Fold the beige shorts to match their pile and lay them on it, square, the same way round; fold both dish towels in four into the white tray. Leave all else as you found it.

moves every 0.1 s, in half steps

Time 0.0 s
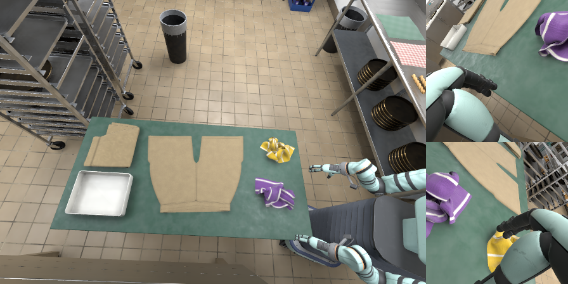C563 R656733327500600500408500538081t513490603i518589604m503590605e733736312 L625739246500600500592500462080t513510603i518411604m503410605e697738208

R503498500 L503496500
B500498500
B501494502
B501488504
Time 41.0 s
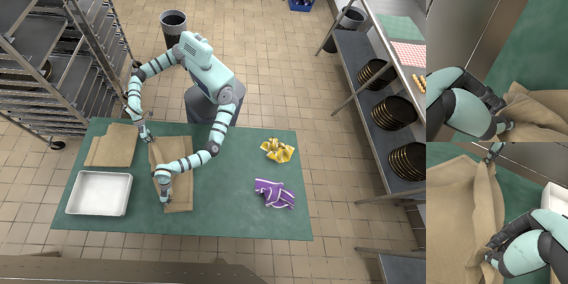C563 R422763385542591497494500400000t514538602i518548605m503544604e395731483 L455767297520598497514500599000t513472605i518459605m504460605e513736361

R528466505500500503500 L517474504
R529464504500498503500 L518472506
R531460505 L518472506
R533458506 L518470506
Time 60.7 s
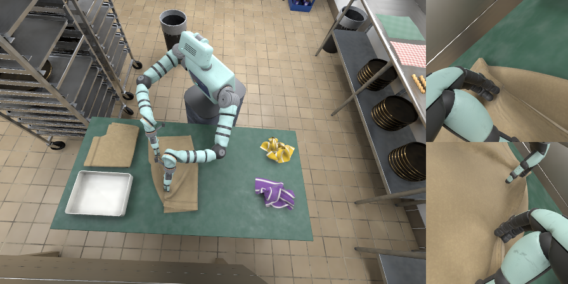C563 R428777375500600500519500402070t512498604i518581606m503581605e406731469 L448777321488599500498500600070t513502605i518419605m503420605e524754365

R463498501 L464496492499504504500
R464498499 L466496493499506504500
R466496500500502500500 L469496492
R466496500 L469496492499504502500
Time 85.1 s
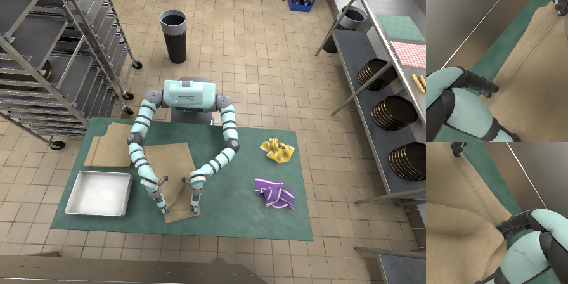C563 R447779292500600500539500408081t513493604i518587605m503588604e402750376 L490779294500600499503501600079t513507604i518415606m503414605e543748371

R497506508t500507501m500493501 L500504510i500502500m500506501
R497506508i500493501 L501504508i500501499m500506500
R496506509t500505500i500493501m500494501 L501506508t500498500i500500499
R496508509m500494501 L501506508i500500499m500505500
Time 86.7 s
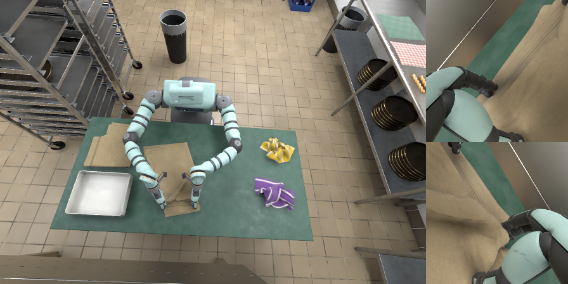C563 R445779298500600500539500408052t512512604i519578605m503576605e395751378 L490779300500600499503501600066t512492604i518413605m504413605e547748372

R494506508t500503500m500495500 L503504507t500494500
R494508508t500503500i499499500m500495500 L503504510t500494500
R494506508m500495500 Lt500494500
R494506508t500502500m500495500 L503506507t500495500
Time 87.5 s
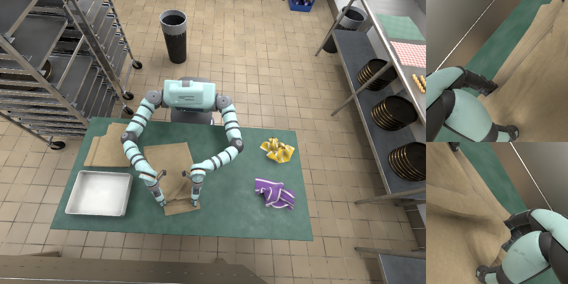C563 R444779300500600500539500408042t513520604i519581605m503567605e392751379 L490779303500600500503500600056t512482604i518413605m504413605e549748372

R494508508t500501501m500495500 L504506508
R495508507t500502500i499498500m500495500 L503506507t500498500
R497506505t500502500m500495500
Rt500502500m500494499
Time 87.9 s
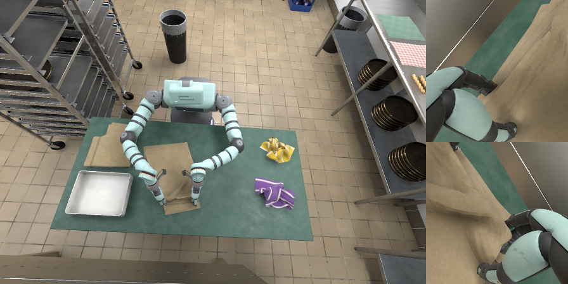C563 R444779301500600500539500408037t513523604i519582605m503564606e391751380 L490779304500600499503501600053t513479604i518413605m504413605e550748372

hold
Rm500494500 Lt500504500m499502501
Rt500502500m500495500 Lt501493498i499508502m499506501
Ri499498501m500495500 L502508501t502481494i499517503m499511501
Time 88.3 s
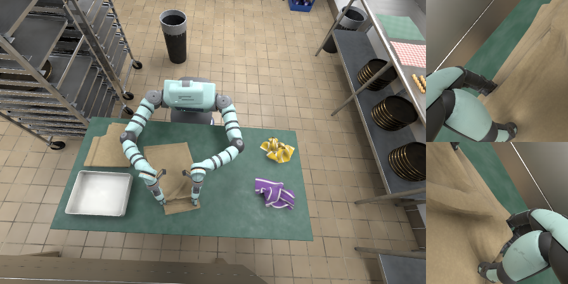C563 R444779301500600501539501408035t513524604i519582605m503560606e391751380 L490779304500600499503501600052t513479604i518413605m504413605e550748372

Rm500494499 Lt503471488i499524503m499515500
Rm500494499 L502508504i499521502m499512500
Rt500502500m500494499 Lt502484493i499518499m500509500
Ri499499500m500494500 Lt501492497i499514497m500507499
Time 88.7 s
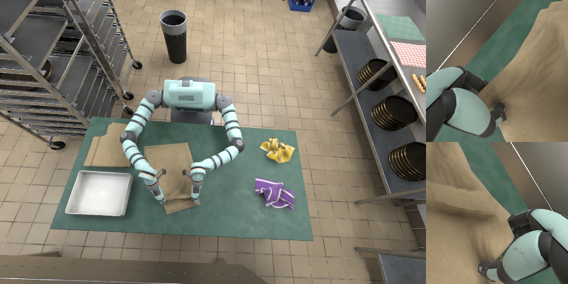C563 R444779301500600500539500408032t513525604i519582605m503557605e391751380 L490778304499600499503501600013t515455595i518431609m503428605e550748372

Rt500497500 Lt500493498i499514496m500506499
Rt500498500m500499499 Lt500493498i499515496m500506499
Rt501509497i498491501m500495498 Lt500487495i499519494m500511498
Rt502522492i498482501m500491496
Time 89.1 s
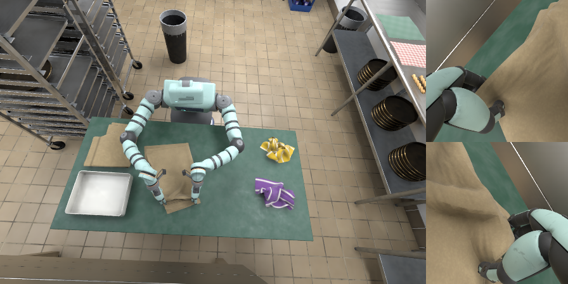C563 R444779301500600500539500408031t513525604i519581605m503555605e391751380 L490779304499600499503501600004t516451596i518435606m504434604e550749372

Rt504531486i498475500m500488495
Rt503524488 Lt500488494
Rt502517491i498480498m501490496
Rt501513493 Lm500509498
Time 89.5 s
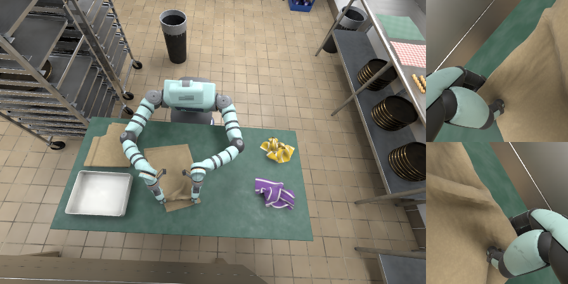C563 R444778301501600500540500408004t516543598i519568606m503551604e391751380 L490779304499600499503501600002t516449597i518435605m504435604e550749372

Rt501514493i499483497m501488496 Lt500488493i499518496
Rt500515492i499483496m501486495 Lm500510498
Rt500516492m500485495 Li499519496
Rt500516491i498484496
Rt500517490m500485494
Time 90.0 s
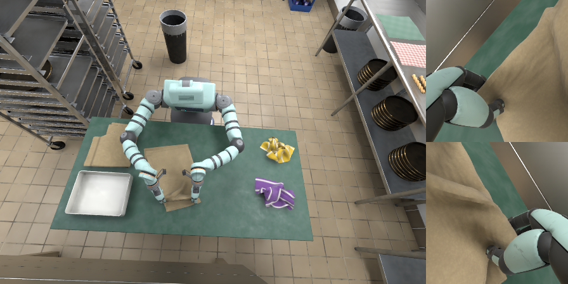C563 R444779301501600500540500408000t516544599i518563605m502549605e391751380 L490779304499600499503501600002t516449597i518434605m503434605e550748372

Rt500518490i499484497m502485494
Lt500488492
Rt501518489i499484496m502485493
Rt500519488i499483495m501484492
hold
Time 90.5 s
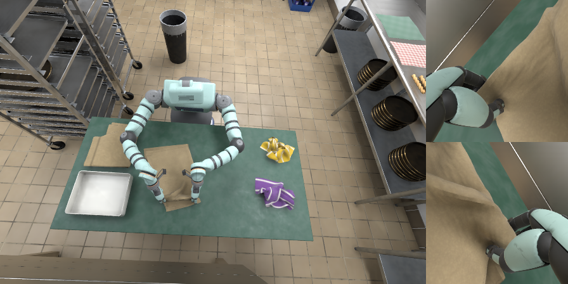C563 R444778301500600500540500408000t517545600i518562605m503548606e391751380 L490779304500600499503501600002t516449597i518434605m503434605e550748372

Rt500519488
Rt499520488i499484496
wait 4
Rm498484493
hold
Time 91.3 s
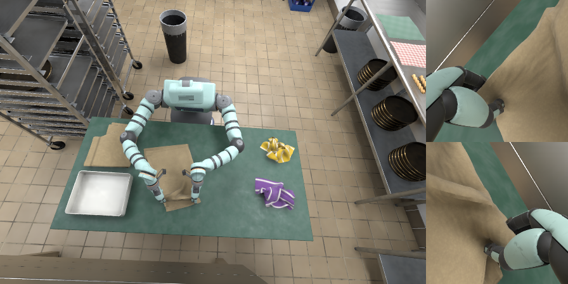C563 R444778301500600500540500408000t519546600i518562605m503547606e391751380 L490779304500600499503501600002t516449597i518434605m503434605e550748372

Rt498520487m499484492
Rt499521487i499483496m503484492
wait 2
Ri500482495
Rt499521486m502484491
hold
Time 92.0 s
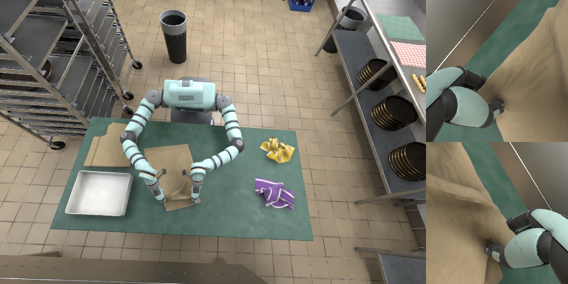C563 R444778301500600500540500408000t519546601i518562605m503546607e391751380 L490779304500600499503501600001t516449597i518434605m503434605e550749372

Rt499522486
hold
Rm500483491
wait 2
R494506501 L503504502
R495498504 L502496504
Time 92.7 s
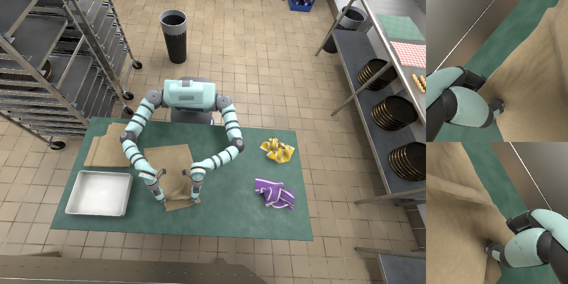C563 R444778301500600501540500408000t519546601i518562605m503546607e391751380 L490778304500600500503500600001t516449597i518434605m503434605e550748372

R493488507499502502500 L501486508501500498500
R493478510 L501476513498500499500
R494470515497502500500t498522486 L500468517i500520495
R496468517 L500466520497498500500
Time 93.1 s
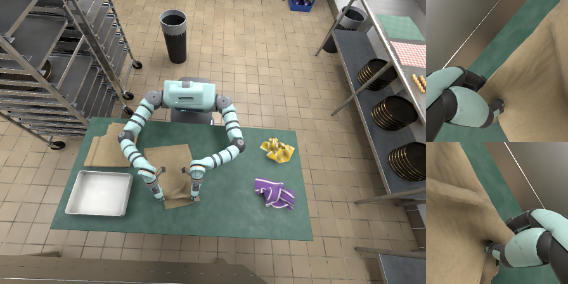C563 R443775303500600499539499408000t519547601i518562605m503544607e389749381 L490775306500600499504501600001t516449597i517434605m503436605e551746372

R496466517497500500500 L500466520497498500500
R494466518496500499500i499481494m501484491 L499466522497500500500
R495468521497502498500t498522486 L498466523496500499500
R495466524497502498500 L499464526496498499500
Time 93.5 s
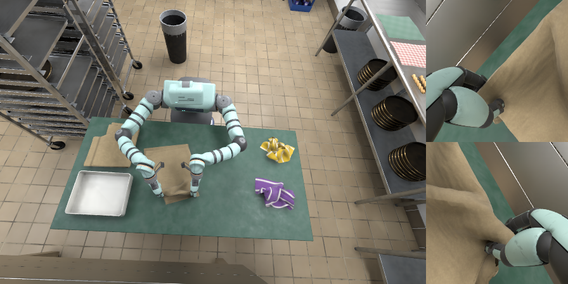C563 R443767307502600496539496408000t519547601i518562605m504545607e385746382 L489767311500600496503504600001t516449597i518434605m503436605e553742373

R495464524 L497464528496498499500
R494464525497500500500 L497464528496500499500
R495464528496500499500 L498464530497500500500
R496464529497502498500 L500464532497500500500t500487492
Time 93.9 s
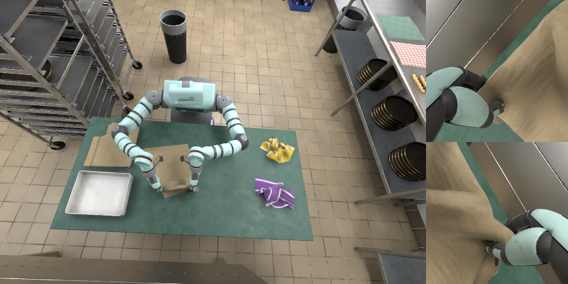C563 R442760312503600493539493408000t519547601i518562605m504545607e381743384 L488759317500600493503507600001t516449597i518434605m503436605e554738374

R496466529497502498500 L498466530496500499500
R496470529 L498468530
R496472529497500500500 L497472532497500500500m500510497
R496472529496500499500 L498474530496500502500
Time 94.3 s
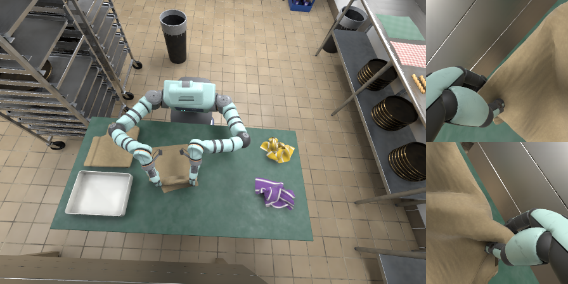C563 R441754318503599490539490409000t519547601i518562605m504545607e378740387 L487753323500599490503510599001t516448597i518434605m503436605e556733375

R498474530 L499476529
R497476528498502499500 L500478527497498500500
R498478523498502499500 L499480526
R498482520498500499500 L499484522497500500500
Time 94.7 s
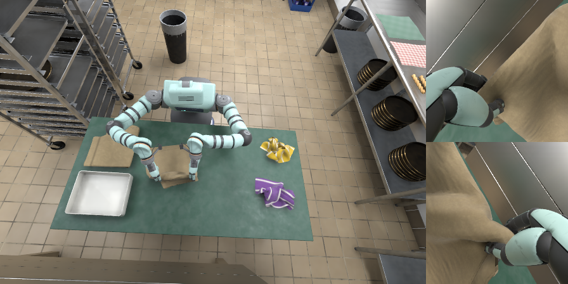C563 R441749323504599489539488409000t519547601i518562605m504544607e375738389 L487749328500599488503512599001t516448597i518434605m503436605e557730377

R498488516 L500490514
L500494507
R500496503
hold
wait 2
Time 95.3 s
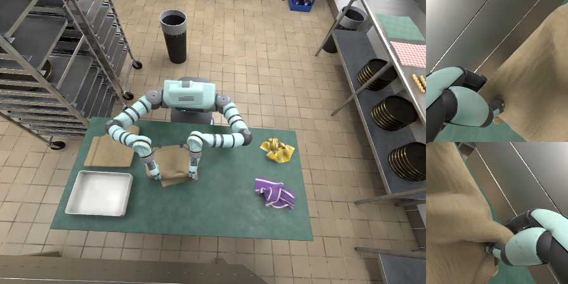C563 R441749325505599489539488409000t519547601i518562605m504544607e374737390 L487749329500599487503513599001t516448597i518434605m503436605e557729377

R499488504 L502488504
R501474506497500500500e504482505 L501474506498500499500e499476509
R501458506e506462512 L501460508e499454519
R500446510e511450515 L500446510497500500500e498444523
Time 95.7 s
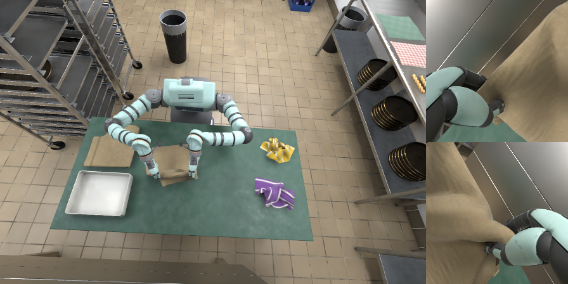C563 R441744325504599487539487409000t519547601i518562605m504544607e374732392 L487743330500599487503513599001t516448597i518434605m503436605e557722379

R501442508e512450514 L501444508e495444521
R500448503498502499500e515456510 L502450504e494452518
R500456497e513458512 L501456498e493458517
R501454498e513452512 L501454498e493454517
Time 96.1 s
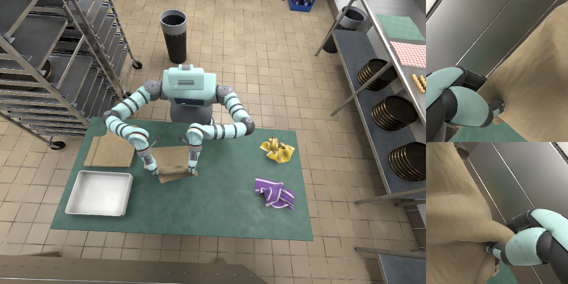C563 R441732326505599487538486409000t519547601i518562605m504544607e376720395 L487732330500599486503514599001t516448597i518434605m503436605e556709384

R500462503e512462511 L502462501e494462515
R500462503e513464509 L500462503e492464514
R500460503e515460510 L500458503e492462514
R499460502m501484491e515458510 L502458501e492464514
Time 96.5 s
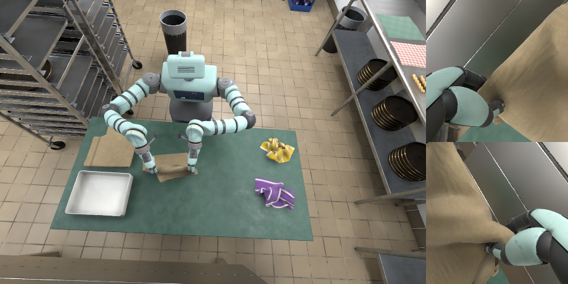C563 R441723326505599487538486409000t519547601i518562605m504544607e378711399 L487723330500599486503514599001t516448597i518434605m503436605e555699388

R500460500e517458510 L502460501e491464513
R500460500502500501500e519460508 L502462501e491464513
R500462500t499522486e520462507 L503462500e489466512
R500470500e517468507 L503470500502500501500e489470512
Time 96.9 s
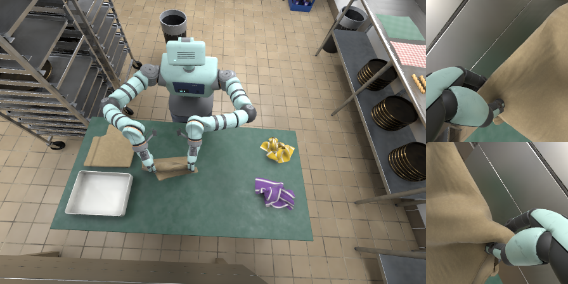C563 R441715325505599488539487409000t519547601i518562605m503544607e381701401 L487715330500599486503514599001t516448597i518434605m503436605e554690392

R501482498500500500500e514480505 L501482498e490482507
R501496498t499523486m502484491 L500496500
R500502500
hold
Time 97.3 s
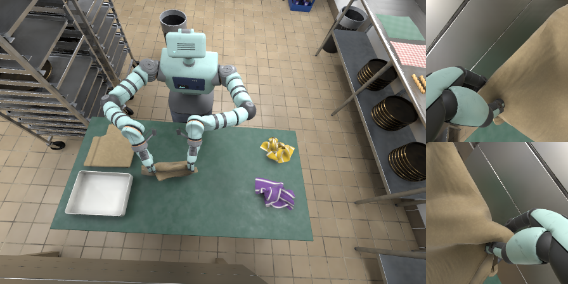C563 R441714325505599488539487409000t519548602i518562605m503544607e382699402 L486714330500599487503513599001t516448597i518434605m503436605e553688393

Ri499480494
Rt499524485i499479494m502483490
hold
L502494504
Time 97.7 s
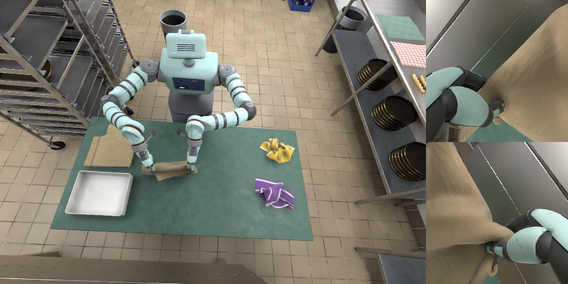C563 R441714325505599488539487409000t518548602i516562605m503543607e382698402 L486714329500599487503513599001t516448597i518434605m503436605e553688393

hold
hold
Rt500524484
hold
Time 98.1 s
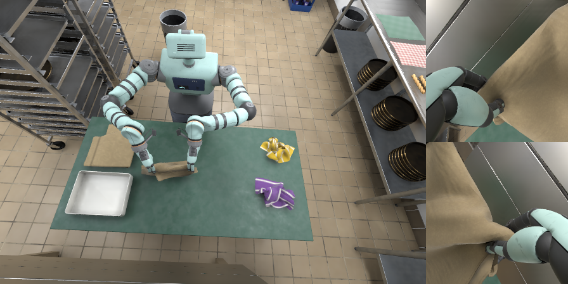C563 R441714324505599488539487409000t518548602i516562605m503543607e382698402 L486714329500599487503513599001t516448597i518434605m503436605e553688393

hold
hold
R497484510498502499500 L500484510498500499500
R496474519496504499500 L499472519496502499500
R495466524496504499500 L500464524494504501500
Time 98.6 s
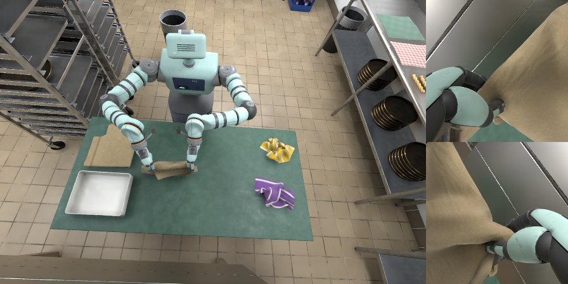C563 R441712326505599486537486408000t518548602i516562605m503543607e381697403 L486711331500599486504514599001t516448597i518434605m503436605e553687393

R497462525496504499500 L500462524494504501500
R499462526494506498500i501478493 L503460524494504501500
R499460526492506497500 L503458524492504501500
R500458527492506497500 L501456523492506501500
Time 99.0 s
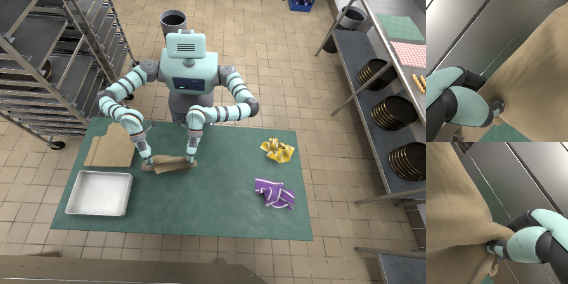C563 R440704331506598482534481408000t518548602i517562605m503543608e378694406 L486704335499598481508519598001t516449597i518434605m503436605e556683395

R501456530492506497500 L504456522492506501500
R504458530492506497500 L505456521492506501500
R505458528492506497500 L506456519490506500500
R507458527491508499500t499523485m500496498 L506458516490506500500
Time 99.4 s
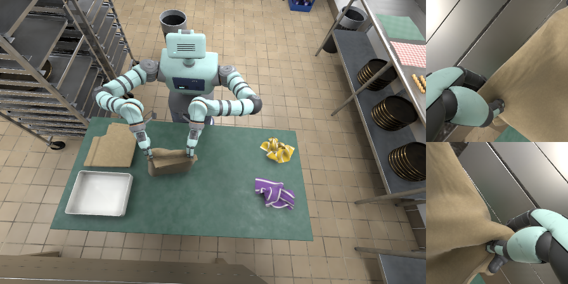C563 R441696336508597476529474408000t518549601i517563605m505528599e375690408 L487695339497597475512525596001t516449597i518434605m503436605e559680397

R509460529491508499500 L502462514492508501500
R510464527492510497500 L504464508492510501500t500486491
R513468526494512498500 L505468503492514501500
R517468524496512499500 L508470499493516503500
